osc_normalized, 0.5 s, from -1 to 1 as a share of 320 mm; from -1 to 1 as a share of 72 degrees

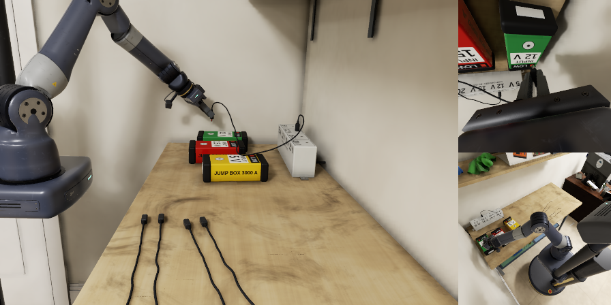R 504 467 977, 64 31 -71, -45 89 -1, 12. Base. Camera 560 -882 1223, 1 96 -28, 100 -1 2

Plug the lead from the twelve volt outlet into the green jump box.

[0.000, 0.002, -0.063, 0.000, 0.000, 0.000, 1.00, 0.000, 0.000, 0.000]
